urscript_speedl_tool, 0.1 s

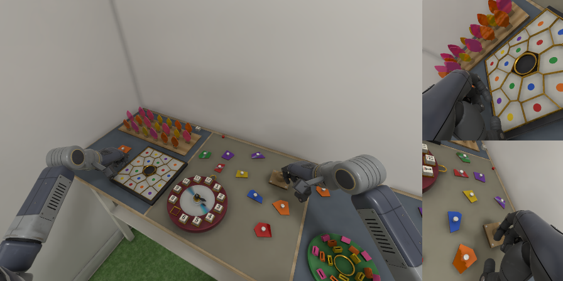R 240 526 358, -1 100 0, -29 0 96, 18, tips 16 24 106, 17 70 108, 6 43 74, -10 40 66, -21 39 60. L -359 584 491, -10 99 11, -37 7 -92, 14, tips 17 -26 106, 17 -68 108, 7 -43 74, -10 -40 66, -21 -39 60. Base. Camera 1413, -1 66 75, 100 2 0

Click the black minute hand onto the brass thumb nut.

speedl(in_tool([0.000, 0.000, 0.000, 0.00, 0.00, 0.00]), a=5) # right
rq_move(205) # right
set_thumb([0.000, 0.000, 0.000]) # right
set_index([0.000, 0.000, 0.000]) # right
set_middle([0.000, 0.000, 0.000]) # right
set_ring([0.000, 0.000, 0.000]) # right
set_little([0.000, 0.000, 0.000]) # right
speedl(in_tool([-0.283, 0.005, 0.066, -0.02, -0.09, -0.06]), a=5) # left
rq_move(219) # left
set_thumb([0.000, 0.000, 0.000]) # left
set_index([0.000, 0.000, 0.000]) # left
set_middle([0.000, 0.000, 0.000]) # left
set_ring([0.000, 0.000, 0.000]) # left
set_little([0.000, 0.000, 0.000]) # left
set_base([0.000, 0.000, 0.00])
